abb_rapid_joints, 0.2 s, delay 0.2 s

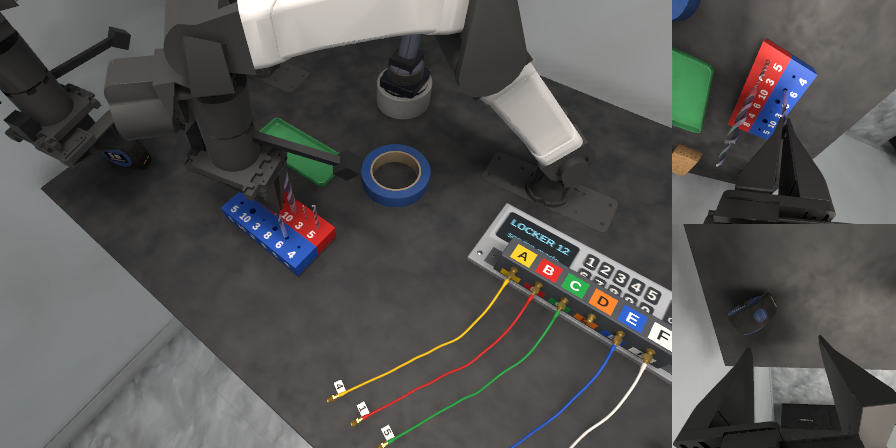R joints 3 26 73 82 92 -4, 399 -294 118, -2 -4 -100, -12 99 -3, 75. L joints 44 39 50 85 86 -33, 369 15 123, 3 -12 -99, 98 21 0, 5. Camera 557 279 575, -39 -34 -85, -57 82 -7
T_ROB_R: MoveAbsJ [2.5,26.1,73.4,81.6,92.0,-4.3], vmax, fine, tool0;
T_ROB_R: g_MoveTo 75.0;
T_ROB_L: MoveAbsJ [44.4,39.4,50.3,84.5,86.1,-33.5], vmax, fine, tool0;
T_ROB_L: g_MoveTo 4.7;

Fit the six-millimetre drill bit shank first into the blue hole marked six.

T_ROB_L: MoveAbsJ [44.4,40.4,50.3,84.5,86.1,-33.4], vmax, fine, tool0;
T_ROB_L: g_MoveTo 0.0;
